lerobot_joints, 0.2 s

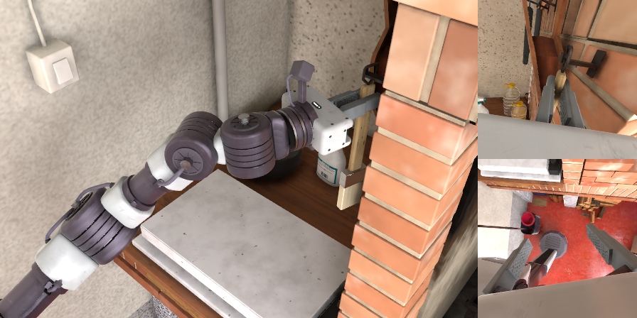R joints 22 130 43 138 -57 55 -22, 285 -233 407, 39 19 -90, 38 -93 -3, 104. L joints 116 -6 -48 43 -36 -41 -101, 750 -103 697, 94 -33 4, -33 -95 0, 11. Torso joints 939. Camera 115 -402 1150, 55 52 -65, 67 -74 -2
{"right_j1.pos": 21.6, "right_j2.pos": 130.1, "right_j3.pos": 43.4, "right_j4.pos": 138.2, "right_j5.pos": -57.1, "right_j6.pos": 55.3, "right_j7.pos": -21.7, "right_grip.pos": 100, "left_j1.pos": 116.4, "left_j2.pos": -5.7, "left_j3.pos": -48.1, "left_j4.pos": 42.6, "left_j5.pos": -36.5, "left_j6.pos": -41.4, "left_j7.pos": -101.0, "left_grip.pos": 11, "t1.pos": 938.5}

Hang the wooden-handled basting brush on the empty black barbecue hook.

{"right_j1.pos": 21.5, "right_j2.pos": 130.2, "right_j3.pos": 43.4, "right_j4.pos": 138.2, "right_j5.pos": -57.0, "right_j6.pos": 55.2, "right_j7.pos": -21.6, "right_grip.pos": 100, "left_j1.pos": 115.8, "left_j2.pos": -6.0, "left_j3.pos": -48.7, "left_j4.pos": 43.3, "left_j5.pos": -35.8, "left_j6.pos": -41.9, "left_j7.pos": -100.6, "left_grip.pos": 0, "t1.pos": 938.5}
